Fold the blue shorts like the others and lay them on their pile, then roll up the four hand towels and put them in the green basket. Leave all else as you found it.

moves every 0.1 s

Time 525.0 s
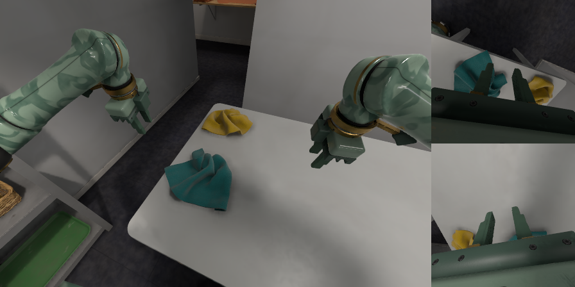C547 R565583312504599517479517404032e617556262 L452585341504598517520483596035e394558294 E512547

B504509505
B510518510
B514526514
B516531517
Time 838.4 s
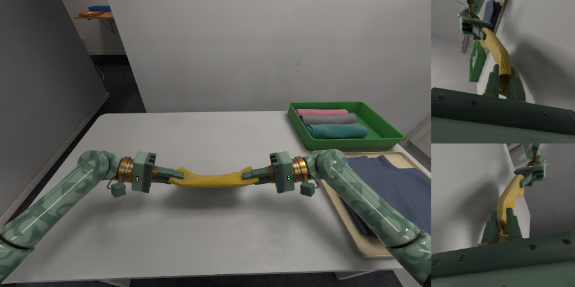C545 R523603315405530500470406517013e609597250 L480605315595530501470594482012e394595250 E500545

R501499499501500500500
L499499500500500500500
hold
hold
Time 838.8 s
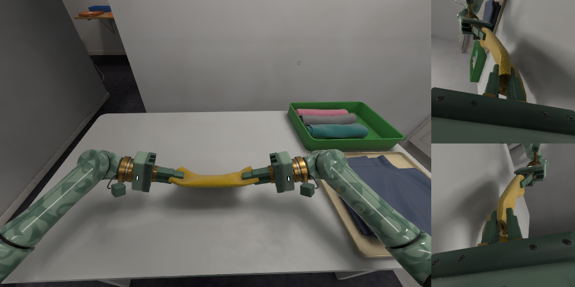C545 R523603315405530501470406516013e609597250 L480604315595531502470594483012e394595250 E500545

R501500501507497500500e496504500 L499499500507503500500
R501499502514495499500 L499499501513505501500
R501500502516494499500 L499499502515506501500
R501500502516494499500 L499499502516506502500
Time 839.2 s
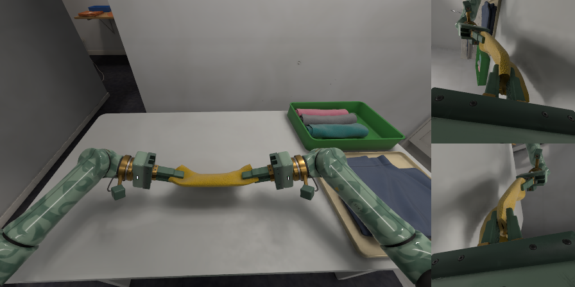C545 R523603315405531500469405497013e607599250 L480604316595531501469595502012e395595251 E500545

R501500502516494499500 L499500502516506502500
R501500502516494498500 L498500502516507502500
R502500502516494498500 L498500502516507502500e507504502
R502500501516493498500 L499500502517506503500
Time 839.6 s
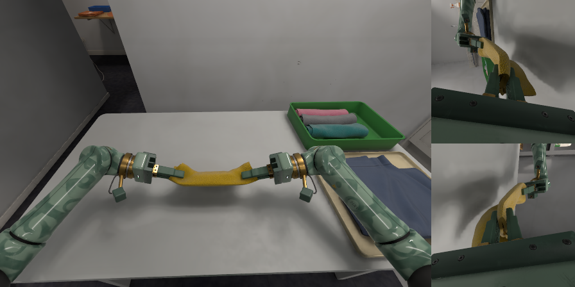C545 R523603316406533499469409472013e605600252 L480605317594533500468591527012e398597252 E500545

R502500501517493498500 L499501502517506503500
R502501502517494497500 L498501502516506502500
R502501502516494497500e494503501 L498501501516507502500
R502501502516494498500 L498500501516507503500
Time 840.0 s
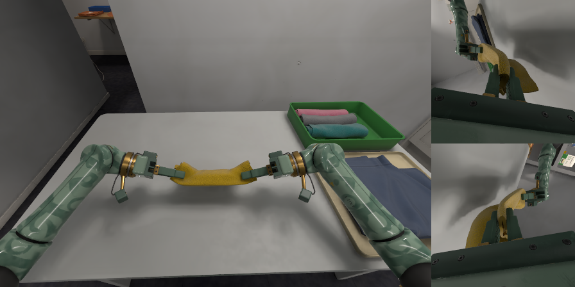C545 R523604317407536499470420449012e602601252 L481605318594535500470581550012e400599252 E500545

R501501502516494498500 L498500502516506503500
R502501502516494498500 L498501502516506503500
R502501501516494498500 L498502502516507503500
R502501501516493497500 L498501502516507503500
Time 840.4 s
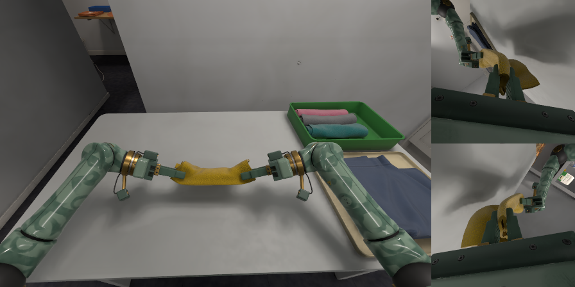C545 R523605318408538500473434430012e600602253 L481606319592538500473566570012e402600253 E500545

R502502502516493497500 L497501501516507503500
R502502502516493497500 L497502501516507503500
R503503502516492497500 L498503502516507503500
R503503502516492497500 L498503502516508504500
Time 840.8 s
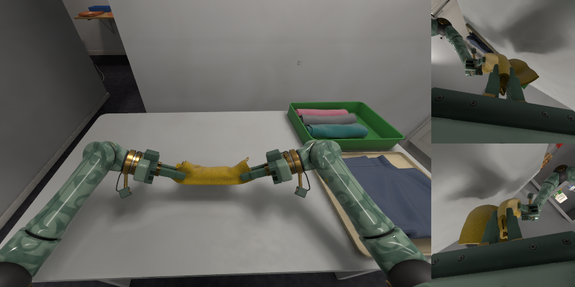C545 R523606319409542499480453414012e598602254 L481607319591541500479547585012e404601253 E500545

R502503502516493497500 L497504502515508504500e506502503
R502504502516493497500 L497504502515508504500
R503504501516492497500e494503501 L498505501516507504500
R503504502515493497500 L498505502515507504500
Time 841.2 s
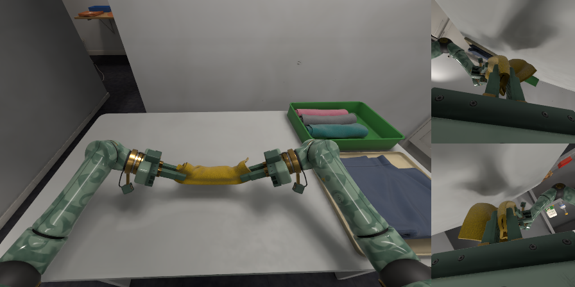C545 R523608320411545499488475404012e595604254 L481609320590544500487526596012e407602254 E500545

R502504501512495497500 L497504501512506503500
R502502501508496498500 L497502501509504502500
R503501500505497499500 L498501500505502502500
R503500500502499499500
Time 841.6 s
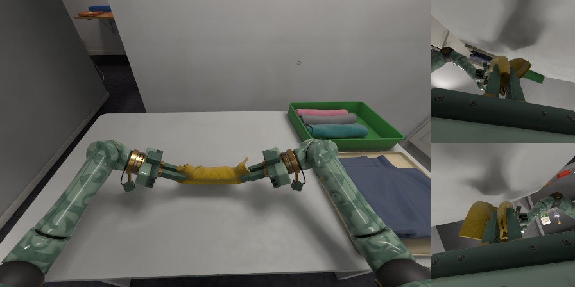C545 R523609321411546499493485401012e594604255 L481610321589546501491516598012e408603254 E500545

hold
hold
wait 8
R502502500503499499500 L497502500503502502500
R502505500506497498500 L497504500506504503500
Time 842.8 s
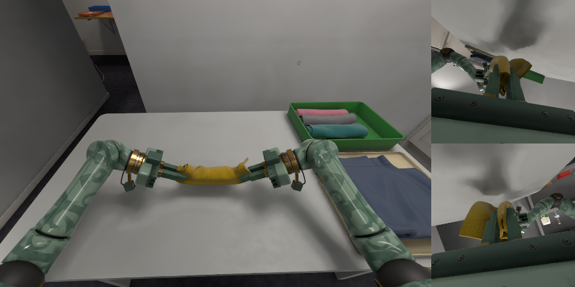C545 R523609321411546500493486401012e594604254 L481610321589546500492514599012e408603254 E500545

R502508502509495496500 L497508501509505504500
R502510503511494496500 L498510503511506505500
R502511504512493496500 L498512504512507506500
R502512505512493495500 L498512505513508506500
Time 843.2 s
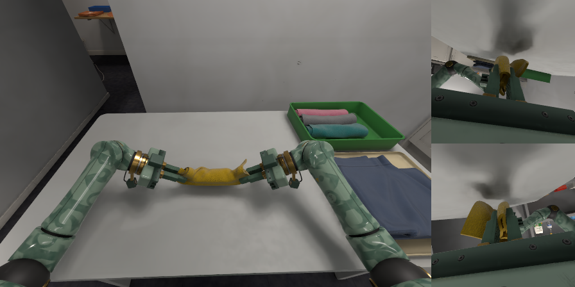C545 R523613322413550500501501400012e592605255 L481614322586550500500499600012e410603255 E500545

R501512506512493495500 L498513505513508505500
R501513506512493495500 L498513506512507505500
R501513507513492495500 L498513508512507506500
R502512509513492496500e490501506 L498512510512508506500
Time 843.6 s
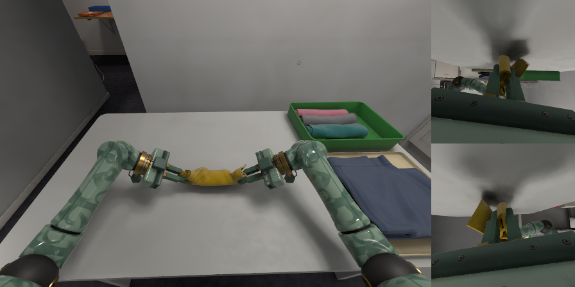C545 R522619325417556500513518402012e588605257 L481620325583556500512482598012e413604257 E500545

R502509511512492496500e489500507 L498510511512508504500
R501506511512492497500 L499507511512508503500
R501504510510494498500 L498504510510506503500
R501503507507496499500 L499502507507505502500
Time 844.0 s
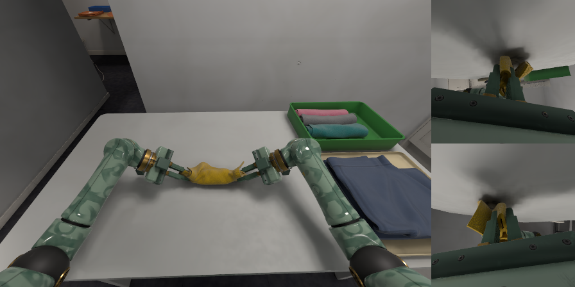C545 R522622330419558500524533409012e584605260 L481623329581559500523467592012e417603261 E500545

R502501504504498499500 L499501503
L498500501502501501500
Le502502499
R501499499
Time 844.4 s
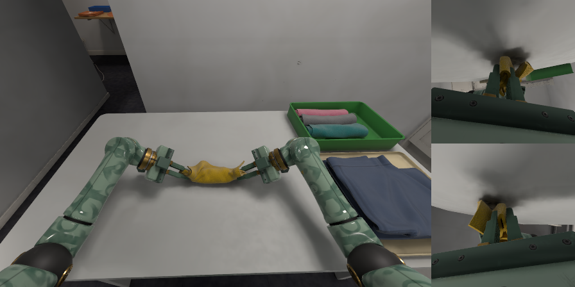C545 R522622331419559501525536410012e584605261 L481624331581559500526464590012e418603261 E500545

hold
hold
hold
R501500500498501499500 L499500501498498501500
R501501502495503499500 L500501502495496501500
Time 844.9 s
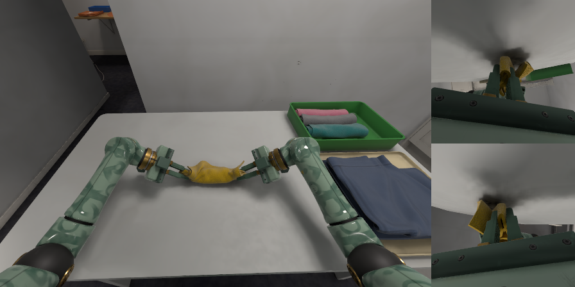C545 R522622331419559500525535410012e584605261 L481624331581559500525465590012e418603261 E500545

R501501503491506499500 L500502503491493500500
R501501503488508500510 L500502504489491500510
R501501503488508500500 L499501504488491501503
R502500503488509500526 L499500504488491501523
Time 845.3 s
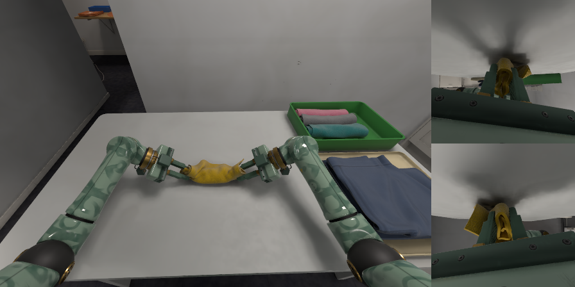C545 R522623332419559499516521404022e584604263 L481624332581559500515479597018e418602263 E500545

R502499503489508499500 L499499503489492500500
R501499502490507499516 L499499501491493500540
R501499501493505500500 L499499501493495500517
R501499500496503500500 L499499500496497500500
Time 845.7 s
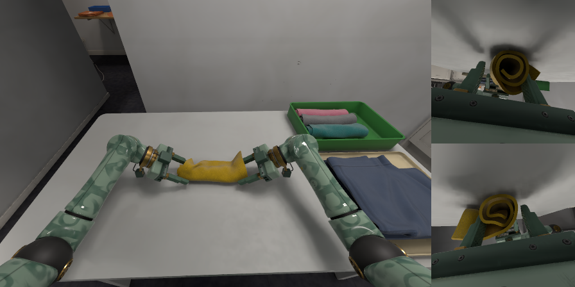C545 R523623333419559499506507400061e585602264 L481624333580559500505493600062e417601264 E500545

hold
L499499499
hold
hold
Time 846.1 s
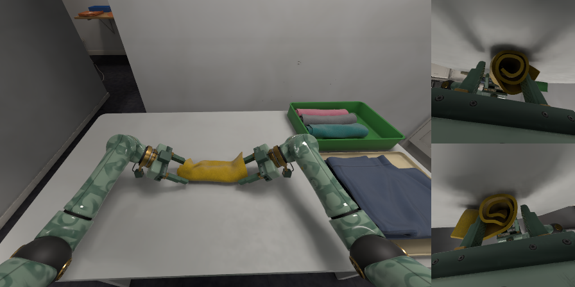C545 R523623333419559499505505400061e585602264 L480624333580560500504494600062e417601264 E500545

hold
R503499500500501500504 L498499500499499500504
R506499501499501501510 L495499500499499499509
R510499501499501501500 L491498501
R513498501499501500500 L488498501499499500500
